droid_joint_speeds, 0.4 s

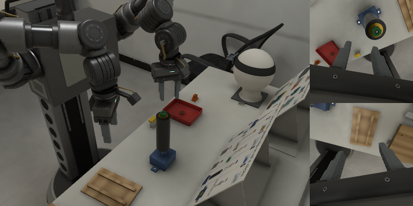R joints 136 23 -120 105 -69 38 133, 496 -197 282, 0 0 -100, 57 -82 0, 68. L joints 132 1 -116 85 -69 44 137, 523 42 288, 0 0 -100, -57 -82 0, 40. Torso joints 641. Base. Camera 1014 -582 856, -53 60 -60, 75 66 -1

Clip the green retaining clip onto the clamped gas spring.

[0.00, 0.01, 0.00, 0.00, 0.00, 0.00, 0.00, 0.38, 0.08, 0.33, 0.02, 0.30, -0.08, -0.05, -0.08, 0.63, 0.000, 0.000, 0.000, 0.000]
